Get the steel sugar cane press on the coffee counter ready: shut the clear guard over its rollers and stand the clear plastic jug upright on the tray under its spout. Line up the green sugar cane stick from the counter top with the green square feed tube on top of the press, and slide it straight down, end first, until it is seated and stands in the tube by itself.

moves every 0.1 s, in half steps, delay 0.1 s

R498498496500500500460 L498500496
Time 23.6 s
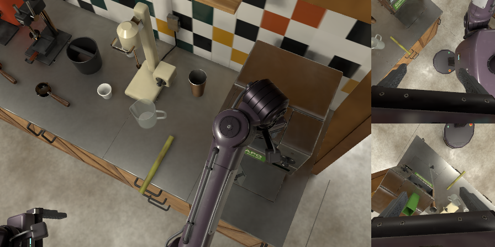C568 R530698317500600500405500469110e493681246 L424697258537593506519499402110e358685201

R498506496498494496460
R499520497494484487460
R501536498487474479500
R500548500480466470460
R499558502479460469460
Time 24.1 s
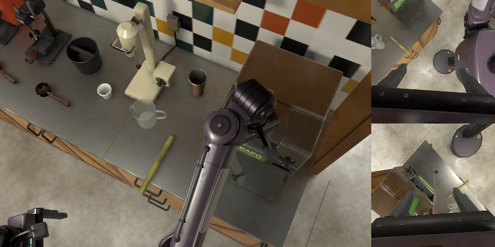C568 R530704318512599493411508455076e489681246 L424697258537593506519499402110e358685201

R496566502476454477460 L498498496
R495574501476450486460
R496578500477448491460
R496584500480446495500
R494590503484444500500
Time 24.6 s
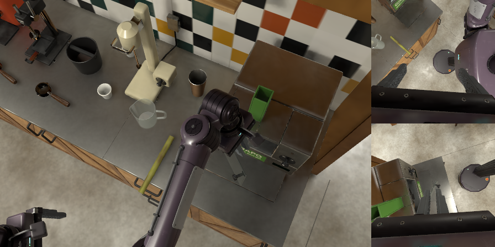C568 R529724319534592483443506418004e476684245 L424697258537593506519499402110e358685201

R490596506491444504500
R487600506498446508500
R483602506506450510500e502492480
R478602506515456513500e493496484
R470600504522462518500e486500485
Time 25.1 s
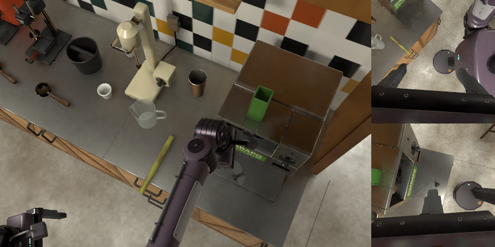C568 R526752322535594498491502400000e475682240 L424697258537593506519499402110e358685201

R462598501530468520500e477506489
R467596502538476515500e471508495
R482594503543482506500e485504498 L498500496
R503576506539486500500e499502509
R525550512529490494500e507506525
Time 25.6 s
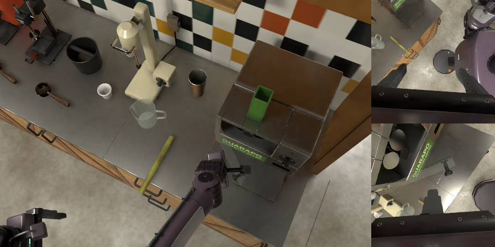C568 R519780323520591535514533407000e469683237 L424697258537593506519499402110e358685201

R544526516518490489500
R552510521509488489500
R558500524505486487500e504516549
R559498525504486486500e505520551
R557496529504484486500e521516547
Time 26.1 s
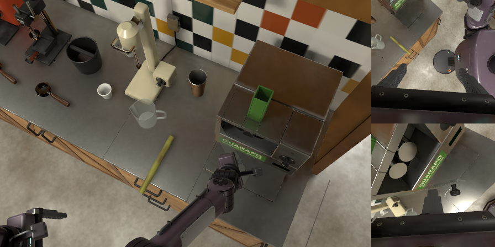C568 R532785329524584549529542414000e472685246 L424697258537593506519499402110e358685201

R553496533505484487500
R551498536505486487500
R547498539504486486500
R534498533502488489500
R521496524502492492500
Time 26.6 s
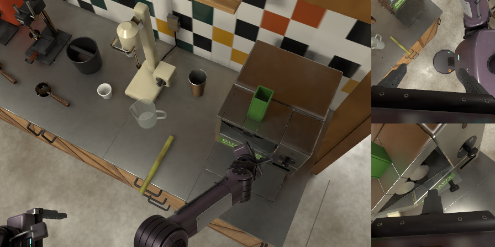C568 R546785340526579555546540421000e479689257 L424697258537593506519499402110e358685201

R513496514503494495500
R507496508502496497500
R507496508502496497500
R507496508502496497500
R504498505
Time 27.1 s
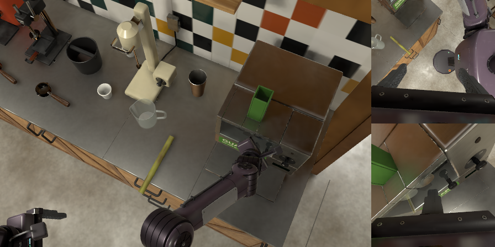C568 R549785345527577558552539424000e482691261 L424697258537593506519499402110e358685201

R502498501
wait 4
R498496496
hold
hold
R497496494501498498500
R493496484504492489500
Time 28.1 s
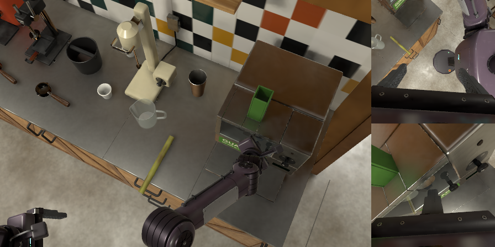C568 R550785345527577558552539424000e482692262 L424697258537593506519499402110e358685201

R487496474511486477500
R481494461517478466500e452504486
R476492454522472457500e451506488
R473494454526470455500e454516499
R475498460527470453500e462526513
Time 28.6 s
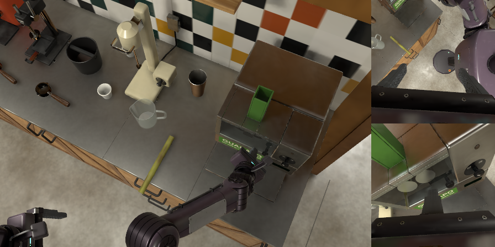C568 R546784338533561572573532439000e472692259 L424697258537593506519499402110e357685201

R477502468525470452500e477534528
R478504478524468454500
R482508492518468462500
R488512505509470468500
R491510508506472473500
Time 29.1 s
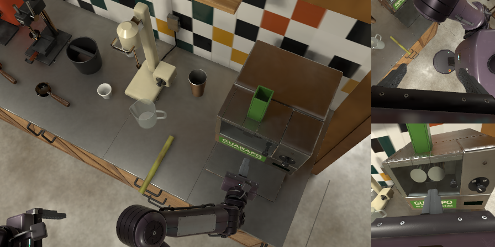C568 R539785331528530591595506469000e466703268 L424697258537593506519499402110e358685201

R491504508504476477500
R490500506500480479500
R489498503499480481500
R491498504499482481500
R491498504498482483500
